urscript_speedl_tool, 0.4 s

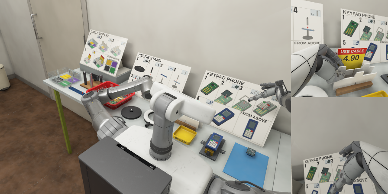R 542 413 767, -43 56 71, 76 -20 62, 104, tips 9 -10 133, 25 112 135, 7 113 135, -11 113 131. L 234 631 917, 61 73 -30, -54 11 -84, 14, tips 16 -36 134, 25 -66 135, 6 -66 135, -11 -43 71. Base. Camera 705, 3 52 85, 100 -5 0

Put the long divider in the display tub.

speedl(in_tool([0.000, 0.000, 0.000, 0.00, 0.00, 0.00]), a=5) # right
rq_move(0) # right
set_thumb([0.000, 0.000, 0.000]) # right
set_index([0.000, 0.000, 0.000]) # right
set_middle([0.000, 0.000, 0.000]) # right
set_ring([0.000, 0.000, 0.000]) # right
speedl(in_tool([0.000, 0.000, 0.000, 0.00, 0.00, 0.00]), a=5) # left
rq_move(238) # left
set_thumb([0.002, -0.007, 0.000]) # left
set_index([0.000, 0.012, 0.000]) # left
set_middle([0.000, 0.010, 0.000]) # left
set_ring([0.000, 0.000, 0.000]) # left
set_base([0.000, 0.000, 0.000])
